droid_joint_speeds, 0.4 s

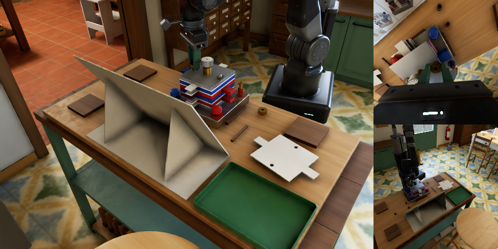R joints 38 23 84 0 73 7, 378 -328 169, 0 0 -100, -70 -71 0, 27. Torso joints 328. Base. Camera 1228 34 645, -71 -34 -62, -39 92 -6

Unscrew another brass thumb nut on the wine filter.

[0.00, 0.01, -0.01, 0.01, 0.02, -1.99, 1.00, 0.000, 0.000, 0.000, 0.000]
